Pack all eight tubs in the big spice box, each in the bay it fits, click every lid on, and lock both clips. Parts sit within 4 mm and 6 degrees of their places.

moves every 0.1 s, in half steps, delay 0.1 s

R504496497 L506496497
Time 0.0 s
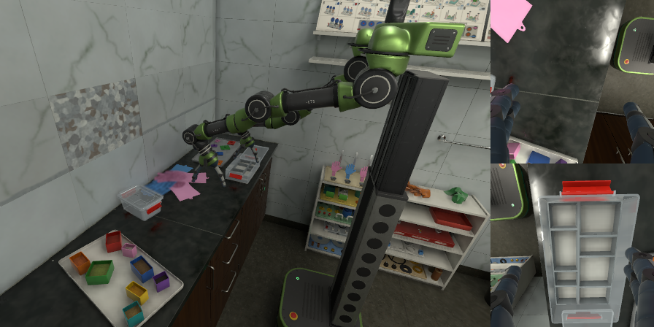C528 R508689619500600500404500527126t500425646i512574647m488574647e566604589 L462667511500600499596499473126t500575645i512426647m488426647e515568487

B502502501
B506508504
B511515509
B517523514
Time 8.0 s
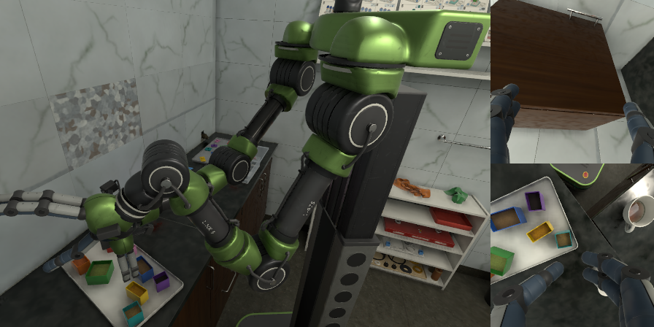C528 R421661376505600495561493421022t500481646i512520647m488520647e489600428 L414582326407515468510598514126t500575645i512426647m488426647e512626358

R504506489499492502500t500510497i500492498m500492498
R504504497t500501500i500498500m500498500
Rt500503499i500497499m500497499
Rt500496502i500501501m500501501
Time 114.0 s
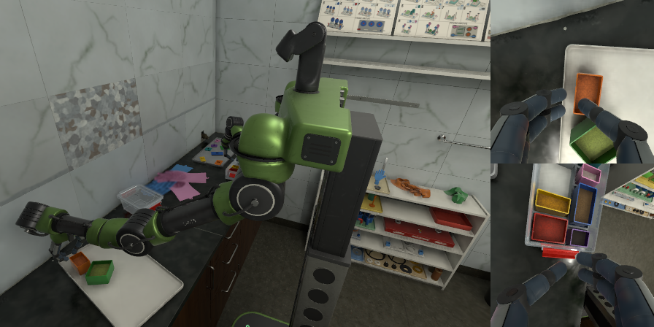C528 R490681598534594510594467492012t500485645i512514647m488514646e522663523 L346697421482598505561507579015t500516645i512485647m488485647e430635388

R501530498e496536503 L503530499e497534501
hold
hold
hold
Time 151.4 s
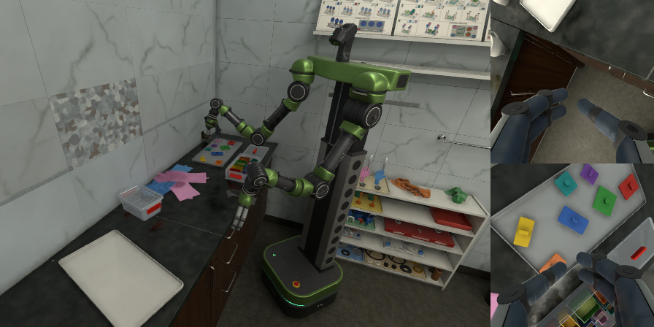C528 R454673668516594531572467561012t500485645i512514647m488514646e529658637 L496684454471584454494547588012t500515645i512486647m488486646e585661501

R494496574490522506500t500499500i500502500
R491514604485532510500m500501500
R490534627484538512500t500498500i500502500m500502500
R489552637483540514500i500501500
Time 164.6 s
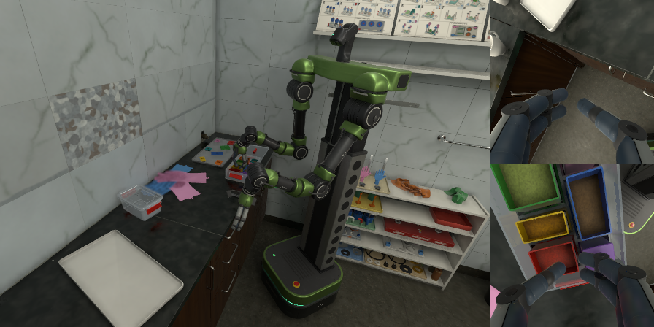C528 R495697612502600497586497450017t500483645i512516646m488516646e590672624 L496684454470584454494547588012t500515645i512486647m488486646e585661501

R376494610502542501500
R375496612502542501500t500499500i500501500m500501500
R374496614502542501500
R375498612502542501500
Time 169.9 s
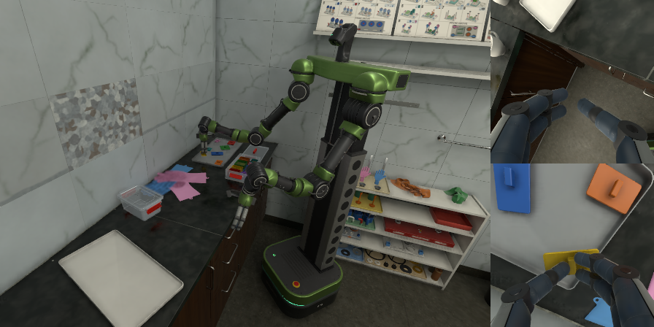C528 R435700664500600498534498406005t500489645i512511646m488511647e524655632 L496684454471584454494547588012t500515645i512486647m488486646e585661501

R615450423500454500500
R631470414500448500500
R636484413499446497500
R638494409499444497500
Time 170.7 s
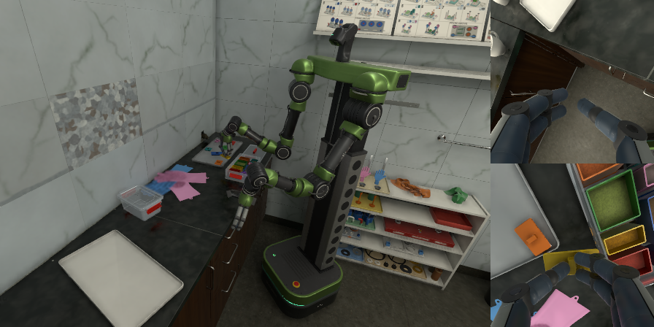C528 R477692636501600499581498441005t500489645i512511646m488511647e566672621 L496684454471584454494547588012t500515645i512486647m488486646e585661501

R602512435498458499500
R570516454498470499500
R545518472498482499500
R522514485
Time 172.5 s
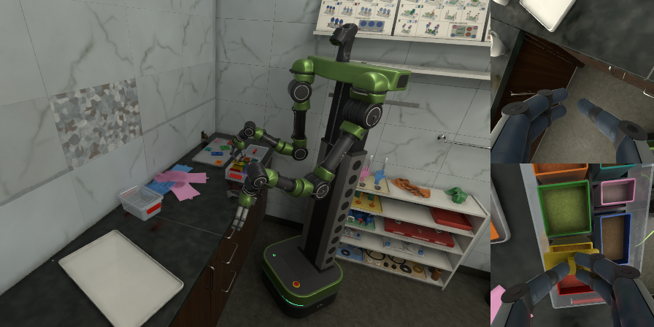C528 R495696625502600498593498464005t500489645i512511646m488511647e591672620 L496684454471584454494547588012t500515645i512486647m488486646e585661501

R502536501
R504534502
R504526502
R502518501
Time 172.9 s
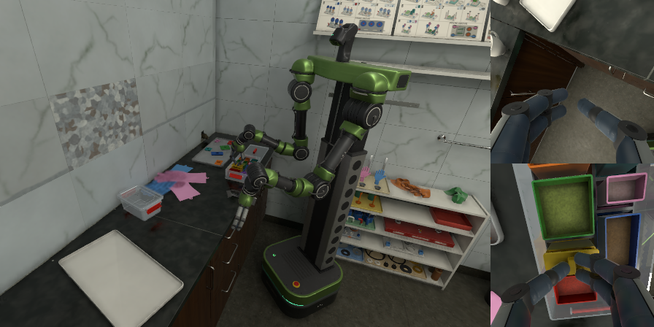C528 R495702625502600498594497465005t500489645i512511646m488511647e593671620 L496684454471584454494547588012t500515645i512486647m488486646e585661501

R502516501
R502514501
R503518499
R502516501500500500500
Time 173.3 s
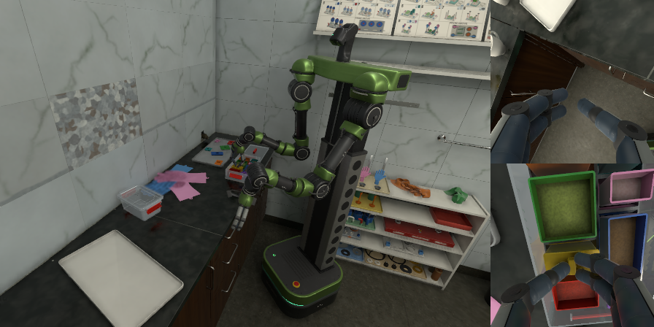C528 R495704625502600499594498465005t500489645i512511646m488510647e593671620 L496684454470584454494547588012t500515645i512486647m488486646e585661501

Rt500509497i500492497
hold
hold
R502508501t500505498i500496499m500495499
R502500501t500501500i500499500m500499500
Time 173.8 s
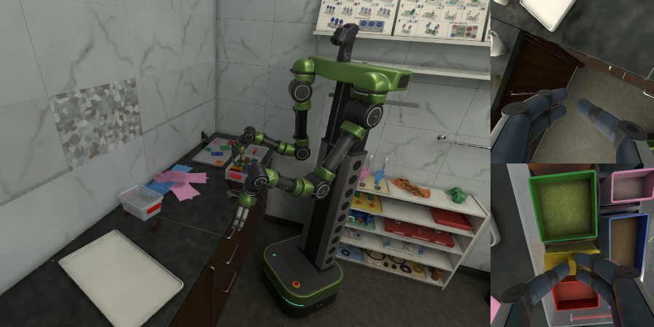C528 R495704625501600499594499465005t500489644i512511646m488511646e594671620 L496684454470584454494547588012t500515645i512486647m488486646e585661501

Rt500498500i500501500m500502500
R502500501t500497500i500503500m500503500
Rt500497500m500503500
Ri500502500
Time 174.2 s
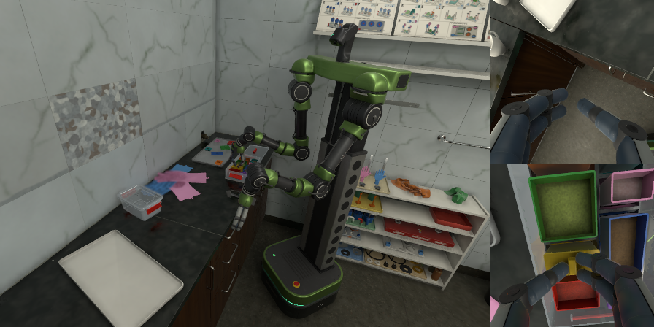C528 R495704625502600499594498465009t500487644i512514646m488513646e593671620 L496684454471584454494547588012t500515645i512486647m488486646e585661501

Rt500498500m500502500
R503498499t500498500m500502500
R502488501t500498500m500502500
R501476503m500501500
R492468514500504500500t500499501m500502500
R484468530500510500500t500498501i500502500
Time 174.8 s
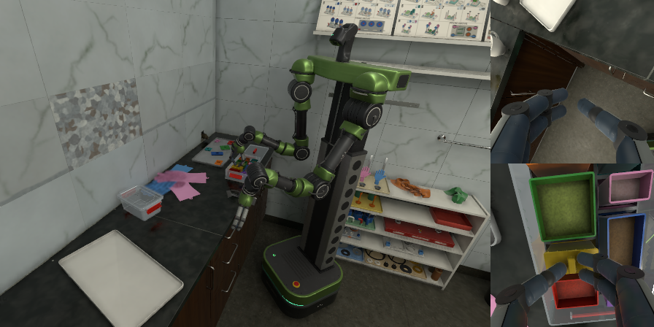C528 R495702625502600499594498465013t500484644i512515646m488515646e593671620 L496684454471584454494547588012t500515645i512486647m488486646e585661501

R464472558500518500500
R445478584500526500500t500498500i500503500m500502500
R427486608500532500500t500498500
R419490624500536500500
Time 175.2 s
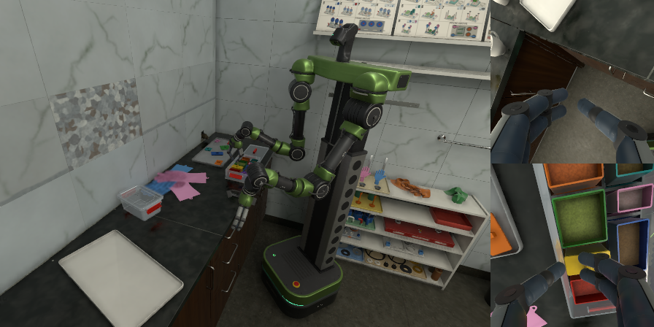C528 R489697633502600498590498456017t500483645i512516646m488517646e585672620 L496684454470584454494547588012t500515645i512486647m488486646e585661501

R414494633503538499500
R413496635503540499500t500498500i500502500m500501500
R413498635503542499500
R413498635502542501500m500502500
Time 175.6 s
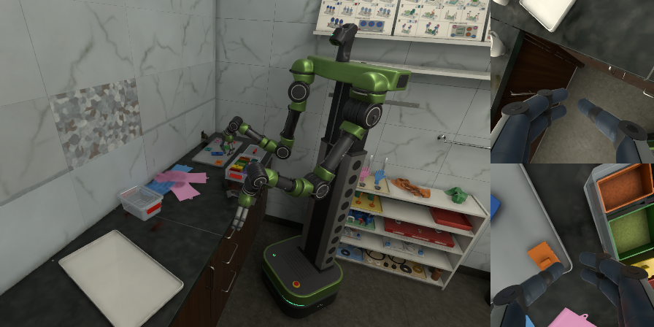C528 R474697655502600498578497438020t500481645i512518646m488518646e565672624 L496684454471584454494547588012t500515645i512486647m488486646e585661501

R414498633502540501500
R412498632502540501500t500499500i500501500
R412500632502540501500
R412504632504540502500m500501500
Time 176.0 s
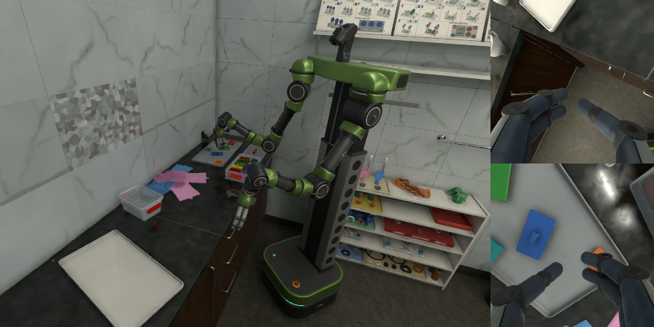C528 R459697678502600497561496421023t500479645i512519646m488520646e545666634 L496684454471584454494547588012t500515645i512486647m488486646e585661501

R416514630504540502500i500501500
R422526619504536502500
R438540594502530501500
R457548567502522501500
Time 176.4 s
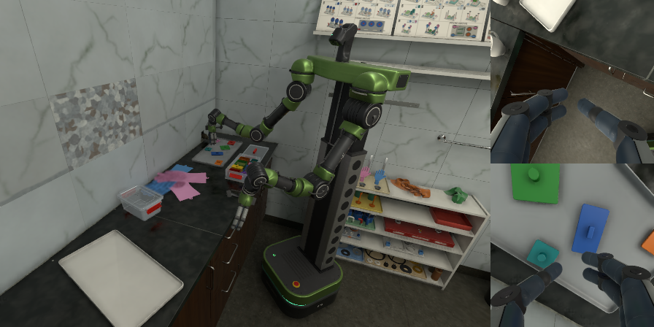C528 R444699700502600497540497409025t500479645i512520646m488520646e526653647 L496684454471584454494547588012t500515645i512486647m488486646e585661501

R475546537
R489538517
R497522505
R502510501
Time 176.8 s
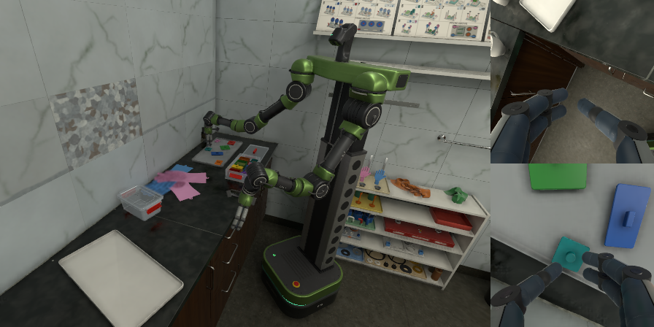C528 R437707709502600497531497405025t500479645i512521646m488520646e518644653 L496684454471584454494547588012t500515645i512486647m488486646e585661501

hold
hold
hold
hold
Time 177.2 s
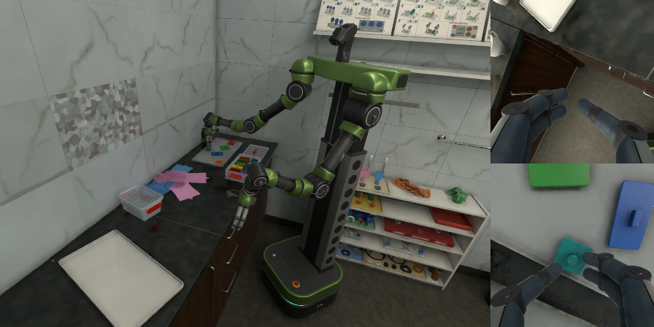C528 R437709710501600497531497405025t500479645i512521646m488520646e518644653 L496684454471584454494547588012t500515645i512486647m488486646e585661501

R502496496
hold
hold
hold
R503506499
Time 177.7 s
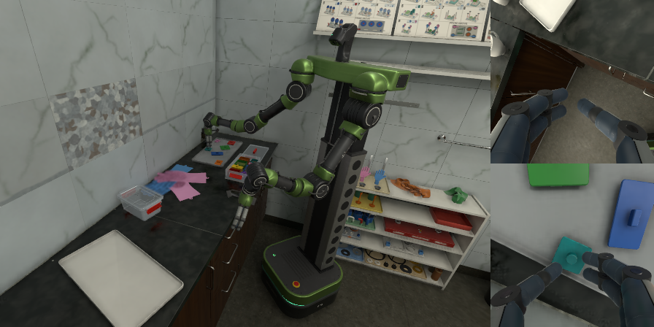C528 R437709709501600498531497405025t500479645i512521646m488520646e518644653 L496684454471584454494547588012t500515645i512486647m488486646e585661501

R504516500
R504524500
R504524500
R503516499
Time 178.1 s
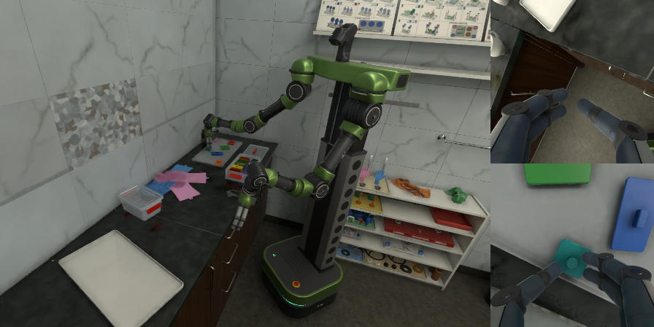C528 R437712710501600497531497405025t500479645i512521646m488520646e518644653 L496684454471584454494547588012t500515645i512486647m488486646e585661501

hold
hold
Rt500503500i500497500m500496500
Rt500504500i500496500
Rm500496500
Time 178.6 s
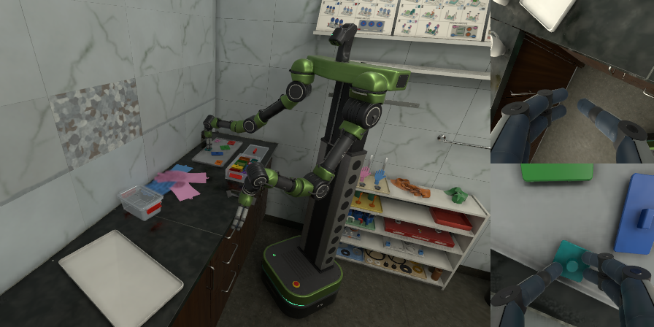C528 R437714710501600498531497405022t500480645i512520646m488519646e517643653 L496684454471584454494547588012t500515645i512486647m488486646e585661501

Rt500504500i500496500m500496500
Rt500504500i500496500m500496500
Rt500504500i500496500m500496500
Rt500504500i500496500m500496500
Rt500504500i500496500m500495500
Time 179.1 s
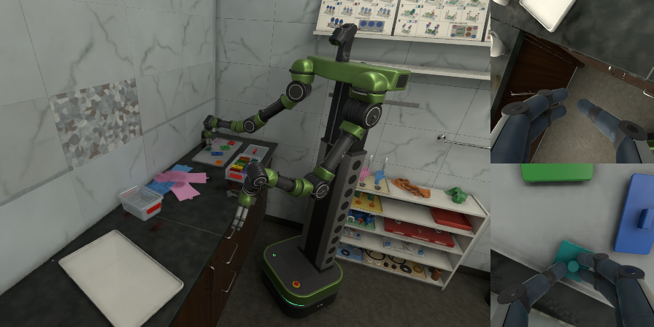C528 R437714710501600498531497405012t500485645i512514646m488514646e517643653 L496684454471584454494547588012t500515645i512486647m488486646e585661501

Rt500504500i500496500
Rt500499500i500501500m500495500
Rt500503499i500498499m500498499
Rt500507497i500495498m500495498
Rt500508497
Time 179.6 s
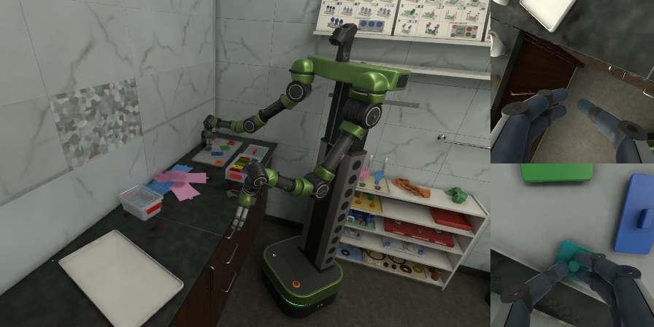C528 R437713710501600498531497405008t500486646i512513647m488510647e517643653 L496684454471584454494547588012t500515645i512486647m488486646e585661501

Rm500496498
Rt500507497i500494498m500495498
hold
hold
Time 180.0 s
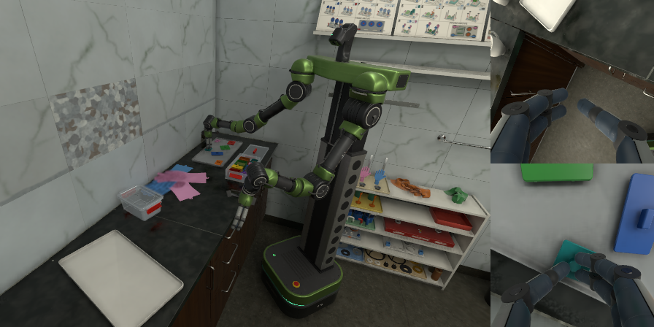C528 R437714710501600498531497405005t500489645i512512646m488510646e517643653 L496684454471584454494547588012t500515645i512486647m488486646e585661501

R503486499m500495498
R504470500t500507497
R505442498m500494498
R510420494
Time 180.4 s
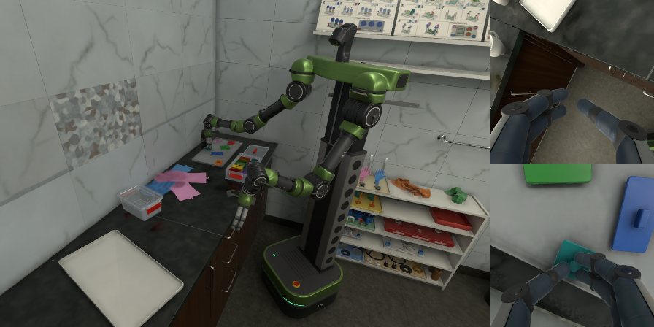C528 R437711710501600498531497405005t500489645i512512646m488510646e517644653 L496684454471584454494547588012t500515645i512486647m488486646e585661501

R532410479500502500500t500507497i500493497
R559416459500504500500t500509497i500492497m500493497
R591432438500506500500
R615450422500506500500
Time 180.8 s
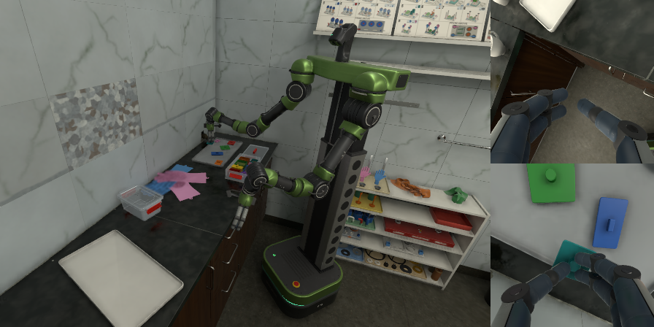C528 R443697706500600498530498405004t500489645i512512646m488509646e522649650 L496684454471584454494547588012t500515645i512486647m488486646e585661501

R631470410498506499500t500509496
R637484406498506499500
R638494405498508499500
R638498405499508497500
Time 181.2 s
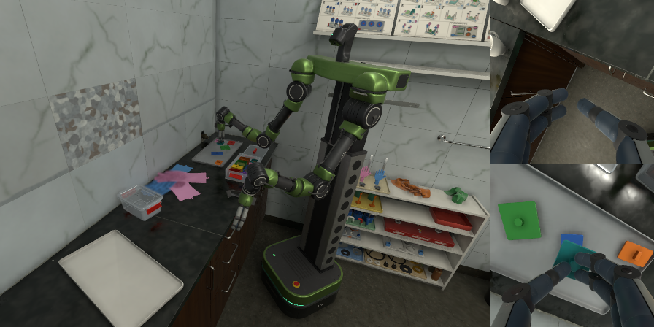C528 R465691691499600498526498404004t500490645i512512646m488509646e540663640 L496684454471584454494547588012t500515645i512486647m488486646e585661501

R638500405499508497500
R638500405499508497500
R638500405498508499500
R637502406498508499500
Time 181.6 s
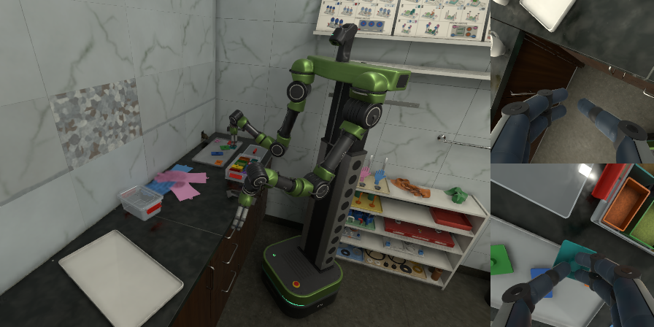C528 R488691675500600498522499402004t500490645i512512646m488509646e561671628 L496684454471584454494547588012t500515645i512486647m488486646e585661501

R637504406498506499500
R634506409498506499500
R622508418499506497500
R601512432499506497500
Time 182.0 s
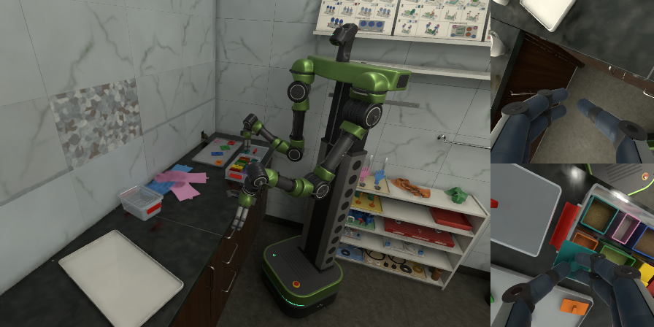C528 R511692659499600498518498402004t500490645i512512646m488509646e585672617 L496684454471584454494547588012t500515645i512486647m488486646e585661501

R571516452
R546518470498502499500
R524514486
hold
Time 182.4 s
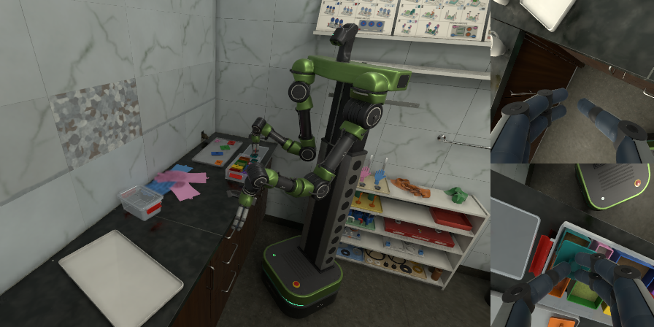C528 R523695651500600498516498401004t500490645i512512646m488509646e603669613 L496684454471584454494547588012t500515645i512486647m488486646e585661501

hold
hold
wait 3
R501502503
hold
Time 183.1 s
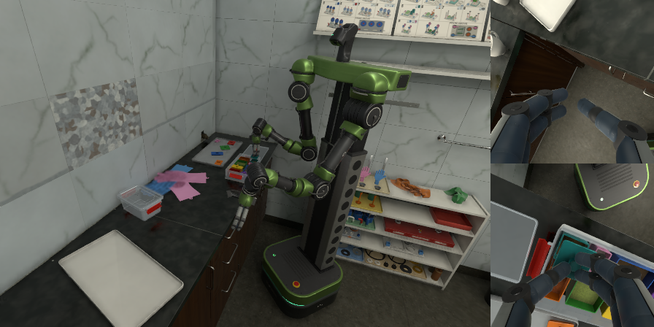C528 R524695651500600498516498401004t500490645i512512646m488509646e605668613 L496684454471584454494547588012t500515645i512486647m488486646e585661501

hold
hold
R504508505498502499500
R505516507496504498500
R505526507
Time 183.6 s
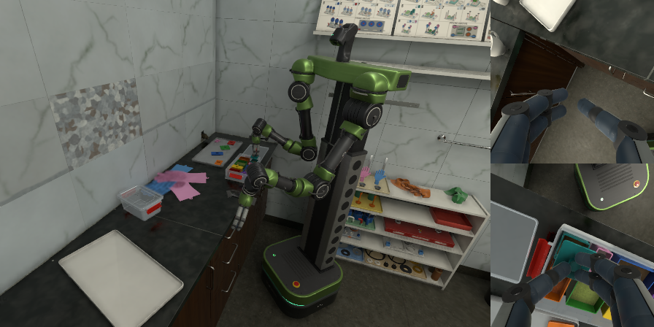C528 R524696651500600498515498401004t500490645i512512646m488509646e604668612 L496684454471584454494547588012t500515645i512486647m488486646e585661501

R503520504
R504512502
hold
hold
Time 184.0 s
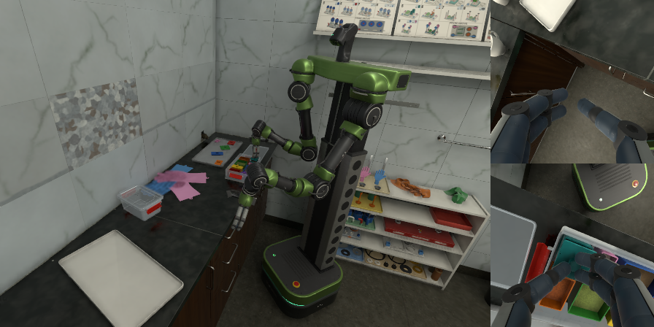C528 R524699652501600496514496401004t500490645i512512646m488509646e605668612 L496684454471584454494547588012t500515645i512486647m488486646e585661501

hold
R502500501
R502502501
R502504501
hold
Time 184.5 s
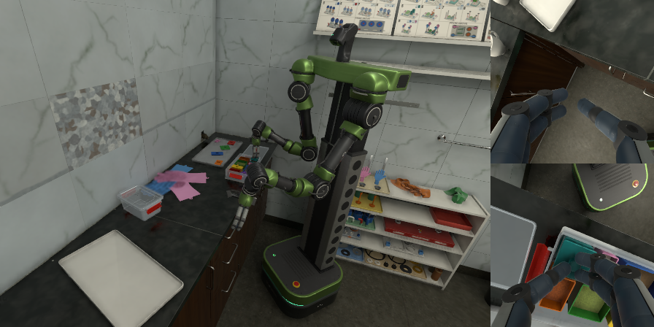C528 R524700652501600496514496401004t500490645i512512646m488509646e605668611 L496684454471584454494547588012t500515645i512486647m488486646e585661501

Rt500507497i500491497m500493497
hold
hold
hold
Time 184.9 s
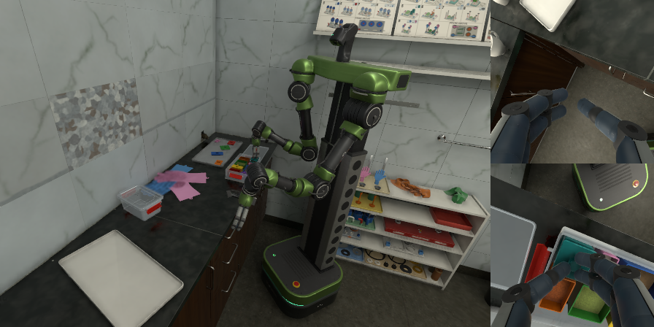C528 R524700652501600496514496401004t500489645i512512646m488509646e605668611 L496684454471584454494547588012t500515645i512486647m488486646e585661501

hold
hold
hold
hold
hold
hold
hold
hold
hold
hold
hold
hold
hold
hold
hold
hold
hold
hold
hold
hold
hold
hold
hold
hold
hold
hold
hold
hold
Ri500491496
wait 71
Ri500490496m500495498
hold
hold
hold
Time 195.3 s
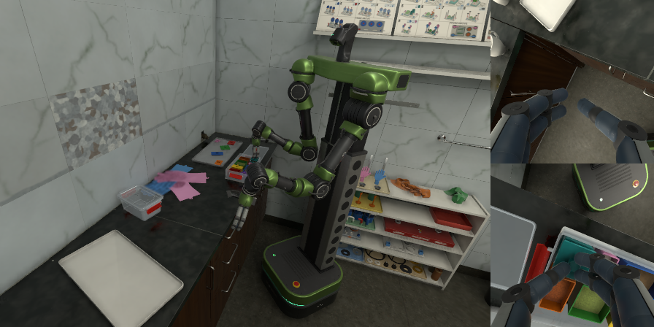C528 R524700652501600496514496401004t500489645i512511646m488509646e605668611 L496684454471584454494547588012t500515645i512486647m488486646e585661501

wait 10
R502488501
R502476501
R500472500
R500480500
R500488500498500499500
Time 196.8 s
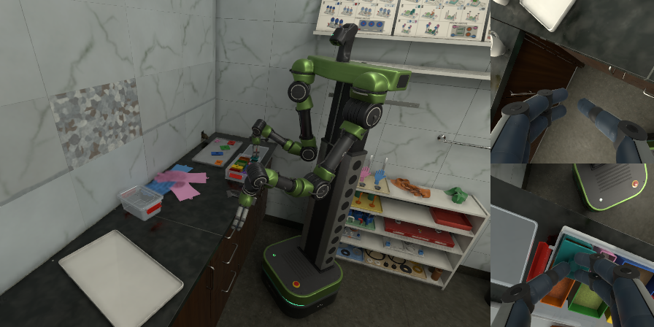C528 R524697652501600496514496401004t500489645i512511646m488509646e604668612 L496684454471584454494547588012t500515645i512486647m488486646e585661501

hold
hold
hold
R503508499502502501500
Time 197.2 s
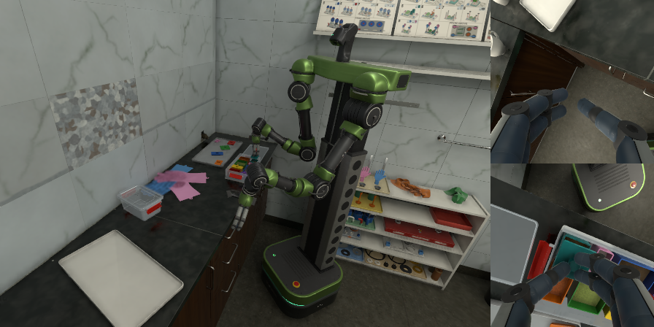C528 R524696652501600496514495401004t500489645i512511646m488509646e603669612 L496684454471584454494547588012t500515645i512486647m488486646e585661501

R503518499503504499500
R503530499503504499500
R503528499
R503520499
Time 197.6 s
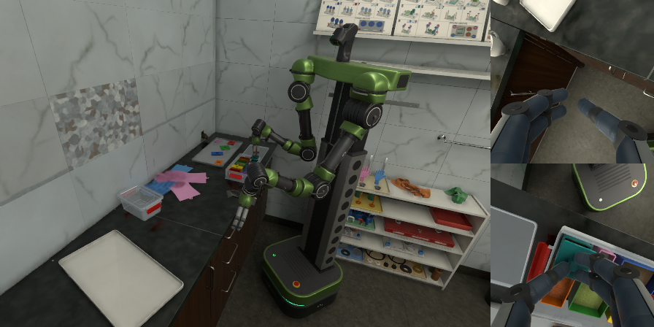C528 R524698651502600497512497401004t500489645i512511646m488509646e604668612 L496684454471584454494547588012t500515645i512486647m488486646e585661501

hold
hold
hold
hold
hold
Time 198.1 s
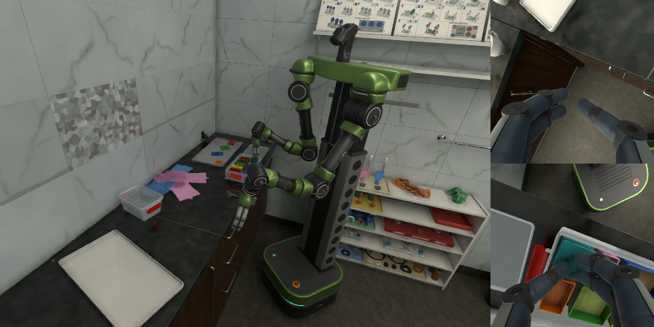C528 R524701651502600497512497401004t500489645i512511646m488509646e605668612 L496684454471584454494547588012t500515645i512486647m488486646e585661501

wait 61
Ri500489495
hold
hold
hold
hold
hold
hold
hold
hold
hold
hold
hold
hold
hold
hold
hold
hold
hold
hold
hold
hold
hold
hold
hold
hold
hold
hold
hold
hold
hold
hold
hold
hold
hold
hold
hold
hold
hold
hold
hold
hold
hold
hold
hold
hold
hold
hold
hold
hold
hold
hold
hold
hold
hold
hold
hold
hold
hold
hold
hold
R502486501
R502472501
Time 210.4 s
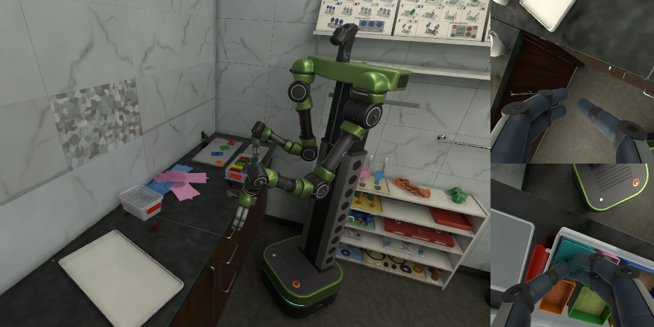C528 R524701651502600497512497401004t500489645i512511646m488509646e605668612 L496684454471584454494547588012t500515645i512486647m488486646e585661501

R502468501
R501474503
hold
hold
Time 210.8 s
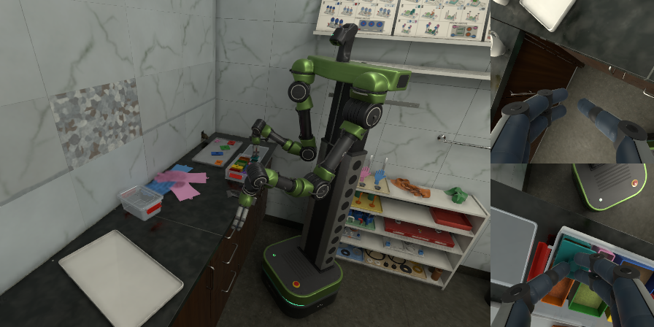C528 R524697651502600497512497401004t500489645i512511646m488509646e603668612 L496684454471584454494547588012t500515645i512486647m488486646e585661501

hold
R500498500
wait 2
R503508499
R503518499500502500500
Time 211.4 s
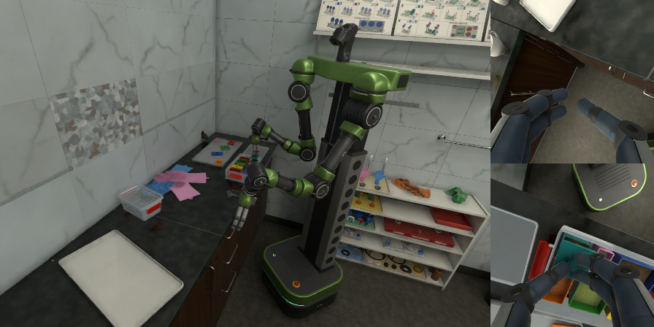C528 R524696651502600497512497401004t500489645i512511646m488509646e603669613 L496684454471584454494547588012t500515645i512486647m488486646e585661501

R503530499
R502530501
R502522501
Ri500491496
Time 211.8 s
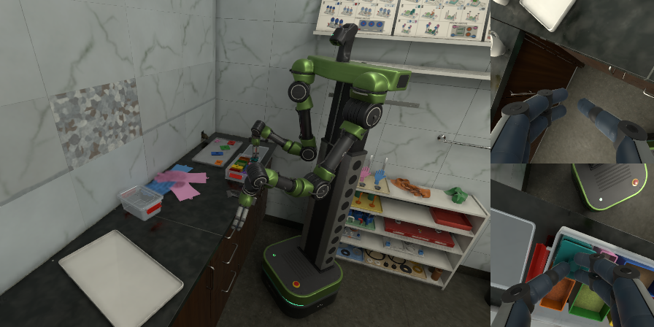C528 R524700651502600497511497401004t500489645i512511646m488509646e604668612 L496684454471584454494547588012t500515645i512486647m488486646e585661501

hold
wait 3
R504500502
R502502501
R502504501
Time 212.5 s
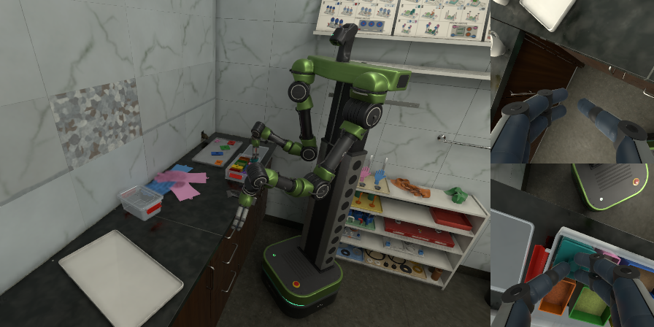C528 R524701651502600497511497401004t500489645i512511646m488509646e605668612 L496684454471584454494547588012t500515645i512486647m488486646e585661501

R502504501
R502504501
hold
hold
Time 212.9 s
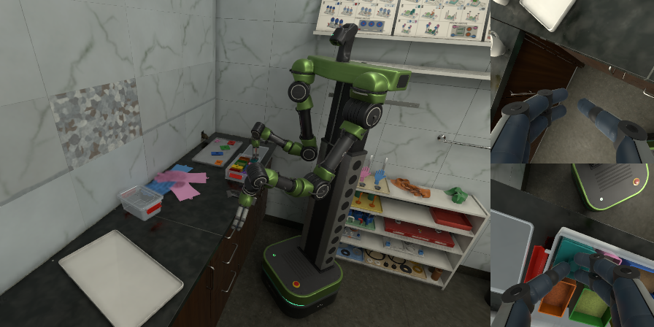C528 R524702651502600497511497401004t500489645i512511646m488509646e605668612 L496684454471584454494547588012t500515645i512486647m488486646e585661501

R502502501
hold
R503502499
hold
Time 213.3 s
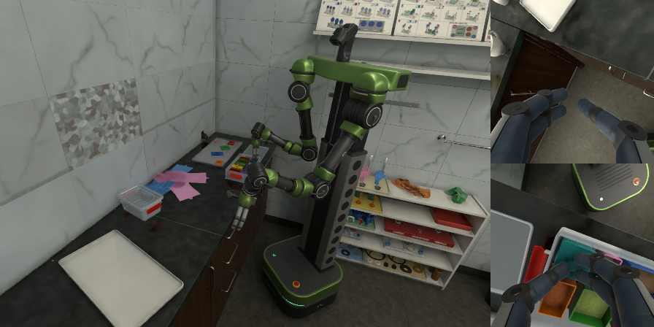C528 R524703651502600497511497401004t500489645i512511646m488509646e605668612 L496684454471584454494547588012t500515645i512486647m488486646e585661501

R502502501
R502502501
R502502501
hold
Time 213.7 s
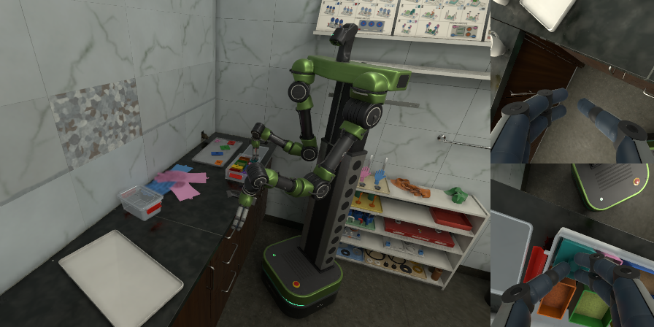C528 R524703651502600497511497401004t500489645i512511646m488509646e605668612 L496684454471584454494547588012t500515645i512486647m488486646e585661501

hold
hold
R502500501
hold
hold
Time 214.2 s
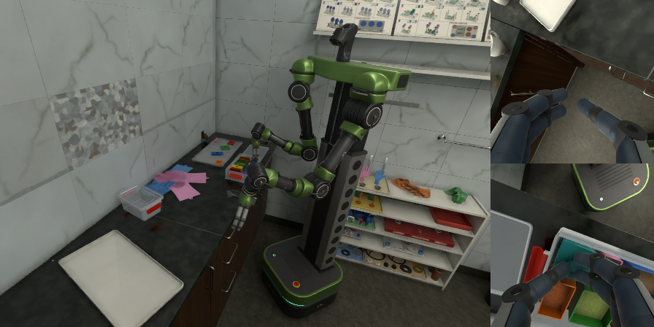C528 R524703651502600497511497401004t500489645i512511646m488509646e605668612 L496684454471584454494547588012t500515645i512486647m488486646e585661501

hold
hold
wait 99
L502502501
R502498501e497512501 L502510501e498510499
